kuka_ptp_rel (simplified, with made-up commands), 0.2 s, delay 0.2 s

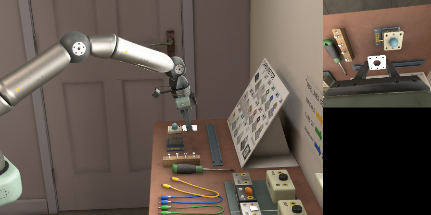R joints 5 58 -7 58 2 54 26, 750 -120 98, 16 -10 -98, 57 82 1, 50. Torso joints 579. Base. Camera -308 -1557 845, 51 78 -35, 82 -56 -5

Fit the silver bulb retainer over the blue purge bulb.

PTP_REL {A1 -2.46, A2 -1.53, A3 -0.30, A4 2.48, A5 -0.25, A6 -0.74, A7 2.22}
GRIP(46.8)
